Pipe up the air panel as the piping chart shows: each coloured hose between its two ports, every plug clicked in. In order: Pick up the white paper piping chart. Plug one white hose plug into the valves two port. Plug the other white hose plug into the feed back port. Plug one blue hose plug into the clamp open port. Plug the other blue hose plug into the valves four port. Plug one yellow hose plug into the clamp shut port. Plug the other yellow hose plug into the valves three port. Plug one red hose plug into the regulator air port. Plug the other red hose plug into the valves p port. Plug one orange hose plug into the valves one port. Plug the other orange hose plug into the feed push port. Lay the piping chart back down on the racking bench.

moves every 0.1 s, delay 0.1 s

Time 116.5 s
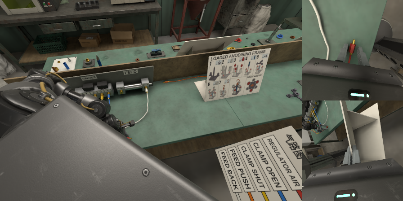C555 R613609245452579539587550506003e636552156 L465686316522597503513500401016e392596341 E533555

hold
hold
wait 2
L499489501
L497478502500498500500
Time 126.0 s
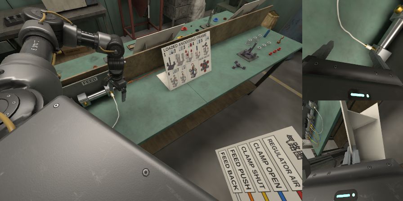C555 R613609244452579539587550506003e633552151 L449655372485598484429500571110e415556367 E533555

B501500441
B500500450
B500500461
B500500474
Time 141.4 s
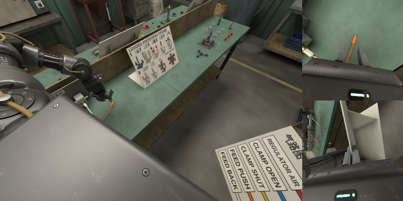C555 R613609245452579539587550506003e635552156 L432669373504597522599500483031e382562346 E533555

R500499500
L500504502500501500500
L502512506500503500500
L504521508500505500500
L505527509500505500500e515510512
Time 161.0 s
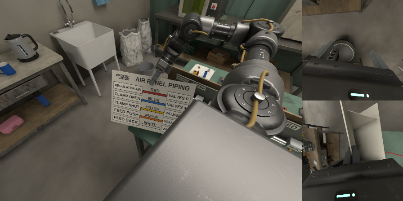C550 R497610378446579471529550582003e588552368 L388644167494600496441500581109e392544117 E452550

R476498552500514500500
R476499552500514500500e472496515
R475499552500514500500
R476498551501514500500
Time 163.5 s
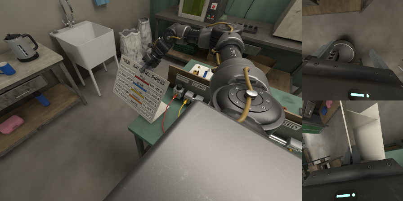C550 R487629418438579497561550562003e574558375 L388644167494600496441500581109e392544117 E452550

R525499482
R526500482
R526499481
R527499481
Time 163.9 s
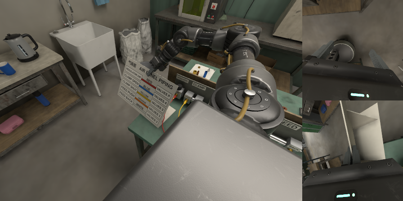C550 R498629411438579497561550562003e586557369 L388644167494600496441500581109e392544117 E452550

R527499481
R526499482
R526499481
R527500480
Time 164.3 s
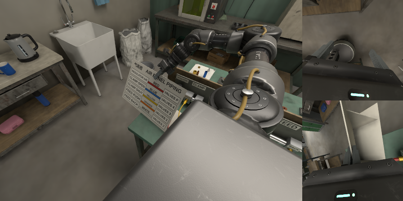C550 R508629403438578498560550562003e597555362 L388644167494600496441500581109e392544117 E452550

R527499481
R528499481
R526499482
R524499483
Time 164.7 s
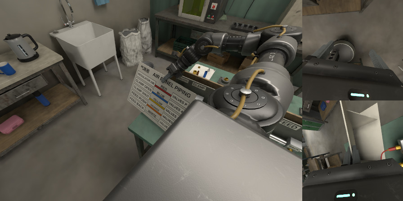C550 R519629395438578497560550562003e606552354 L388644167494600496441500581109e392544117 E452550

R524500483499499499500
R524500483499498499500e514497483
R522500484e513498484
R518499488e511498486
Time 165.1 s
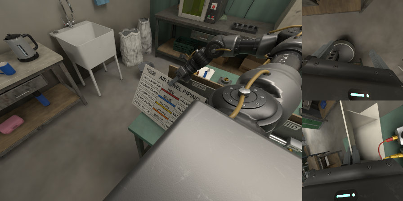C550 R529629388437578497559551563003e613551346 L388644167494600496441500581109e392544117 E452550

R511500492
hold
R501499500
hold
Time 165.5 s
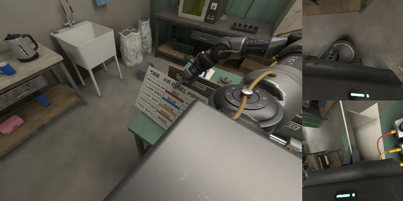C550 R532629386437578496559550563003e614550344 L388644167494600496441500581109e392544117 E452550

hold
hold
R508499494500499499500
R515499490
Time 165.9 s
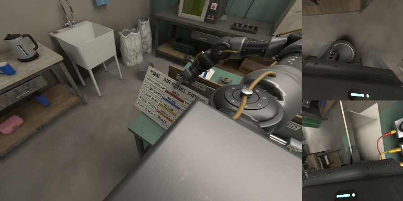C550 R532629386437578496559551563003e615550343 L388644167494600496441500581109e392544117 E452550

R521499486499498499500
R522500485
R523501484
R523501485499499498500
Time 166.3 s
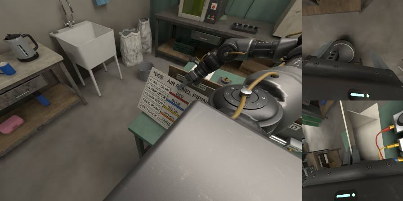C550 R539628381437577496557551564003e619547337 L388644167494600496441500581109e392544117 E452550

R523501484499498498500
R523501484
R523501485499498498500e508494485
R524500485e508496483
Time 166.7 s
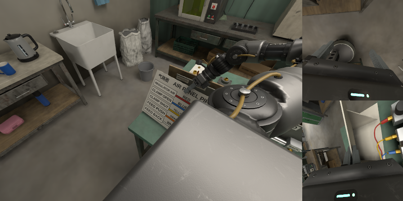C550 R548629375437577494557551565003e623545329 L388644167494600496441500581109e392544117 E452550

R524500485
R522501486499499498500
R513501493499498498500
R503501502499498498500
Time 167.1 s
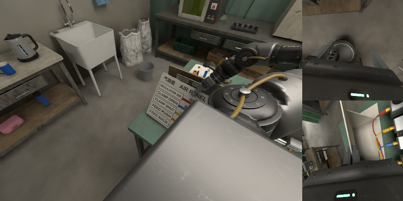C550 R555629370437577493555551566003e625543324 L388644167494600496441500581109e392544117 E452550

R496501509
R493501512500498498500
R495500512
R498499511
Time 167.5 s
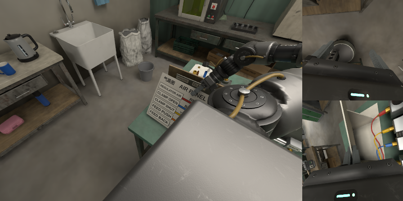C550 R553629373438578491555551566003e623544329 L388644166494600496441500581109e392544117 E452550

R501498511501498499500
R504498510
R506499510
R506500509501499500500
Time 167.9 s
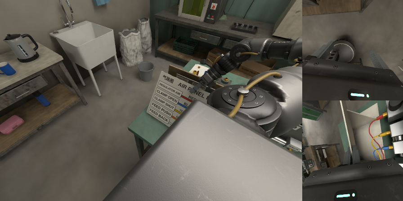C550 R554629377438578490554551567003e622544332 L388644167494600496441500581109e392544117 E452550

R504499505
R502499502
hold
hold
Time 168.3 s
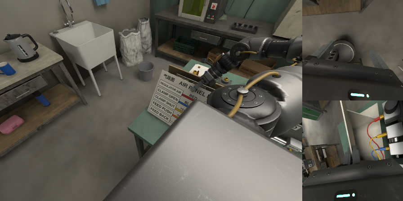C550 R555629379438578491553551568003e621544332 L388644167494600496441500581109e392544117 E452550

hold
R501499500
hold
hold
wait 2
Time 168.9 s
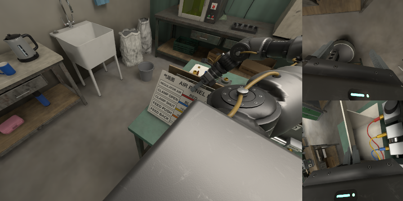C550 R555629379438578491553551568003e621544332 L388644167494600496441500581109e392544117 E452550

R501500500
R501501500
hold
hold
R500500500
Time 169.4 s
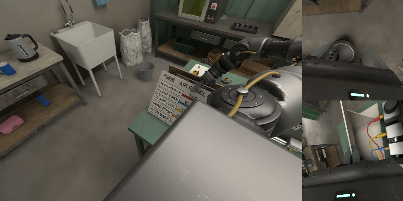C550 R555629379438578491554550568003e621544333 L388644167494600496441500581109e392544117 E452550

R500501500
hold
R500499500500500500500
R501499500
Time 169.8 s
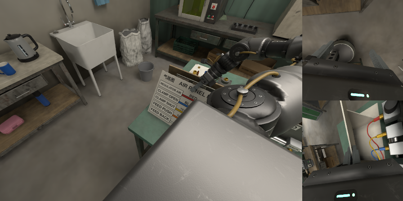C550 R555630379439578491554550568003e621544333 L388644167494600496441500581109e392544117 E452550

hold
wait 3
R500500500500499500500
R500501500501499500532
hold
